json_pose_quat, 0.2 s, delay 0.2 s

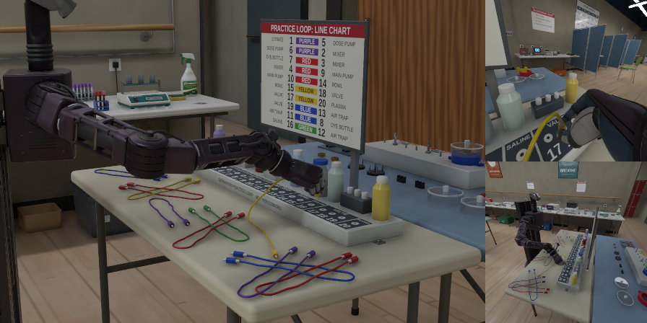R 688 -302 99, 48 41 -78, 75 -65 12, 3, tips 10 27 104, 14 46 105, 5 38 53, -9 36 47, -18 35 43. Base. Camera 130 -1753 526, 24 94 -22, 97 -25 0
{"arm": {"position": [0.688, -0.302, 0.099], "rotation": [0.085, -0.848, -0.411, -0.324], "gripper": 0.003, "thumb": [0.010, 0.027, 0.104], "index": [0.014, 0.046, 0.105], "middle": [0.005, 0.038, 0.053], "ring": [-0.009, 0.036, 0.047], "little": [-0.018, 0.035, 0.043]}, "base": [0.000, 0.000, 0.000]}

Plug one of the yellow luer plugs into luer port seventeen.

{"arm": {"position": [0.701, -0.299, 0.081], "rotation": [0.110, -0.862, -0.366, -0.332], "gripper": 0.000, "thumb": [0.013, 0.037, 0.102], "index": [0.015, 0.038, 0.102], "ring": [-0.008, 0.035, 0.047]}}
